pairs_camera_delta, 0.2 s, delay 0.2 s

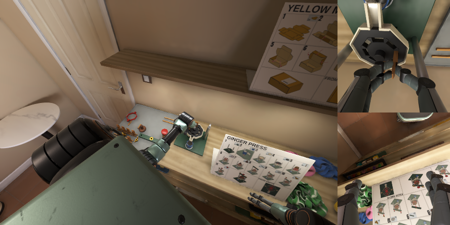R 446 435 509, 17 51 85, -75 -49 44, 126, tips 0 -75 146, 12 74 147, -12 74 147. L 164 94 865, 29 23 93, -89 -29 35, 0, tips 0 9 145, 12 -8 146, -12 -8 146. Base. Head 41 48. Camera 1705, 0 -67 -74

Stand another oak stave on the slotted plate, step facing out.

R: position x=+0 y=+0 z=+0 | L: position x=-1 y=+0 z=+0 grip=+5 thumb thumb_x=+0 thumb_y=+3 thumb_z=+0 index index_x=+0 index_y=-3 index_z=+0 middle middle_x=+0 middle_y=-4 middle_z=+0 | base forward=+0 left=+0 turn_left=+0.0 | head pan=-0.1 tilt=+0.0
